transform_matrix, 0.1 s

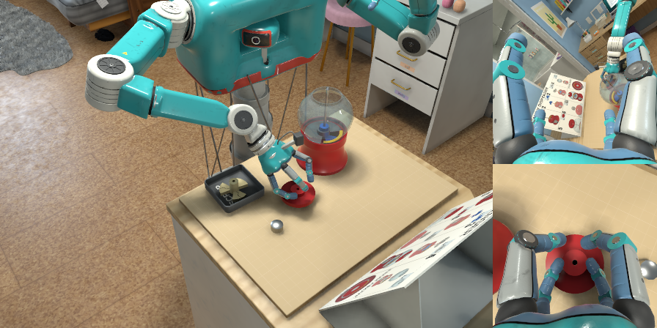R 548 -201 56, 60 39 -70, -2 -87 -49, 38, tips 0 -23 121, 18 0 119, 0 28 122, -28 0 122. L 375 118 409, 35 -93 -7, -94 -35 0, 126, tips 0 73 123, 73 0 123, 0 -73 123, -73 0 123. Camera 1170 -707 863, -64 37 -68, 53 85 -4
right matrix: 0.803 -0.017 0.596 0.548 -0.307 -0.869 0.388 -0.201 0.511 -0.495 -0.703 0.056; gripper: 0.038; thumb: 0.000 -0.023 0.121; index: 0.018 0.000 0.119; middle: 0.000 0.028 0.122; ring: -0.028 0.000 0.122
left matrix: 0.024 -0.935 0.353 0.375 -0.067 -0.354 -0.933 0.118 0.997 -0.002 -0.071 0.409; gripper: 0.126; thumb: 0.000 0.073 0.123; index: 0.073 0.000 0.123; middle: 0.000 -0.073 0.123; ring: -0.073 0.000 0.123

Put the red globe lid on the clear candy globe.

right matrix: 0.802 -0.012 0.597 0.548 -0.305 -0.867 0.393 -0.201 0.513 -0.498 -0.699 0.093; gripper: 0.023; thumb: 0.000 -0.023 0.120; index: 0.018 0.000 0.118; middle: 0.000 0.017 0.118; ring: -0.017 0.000 0.118
left matrix: 0.023 -0.935 0.354 0.375 -0.067 -0.354 -0.933 0.118 0.998 -0.002 -0.070 0.410
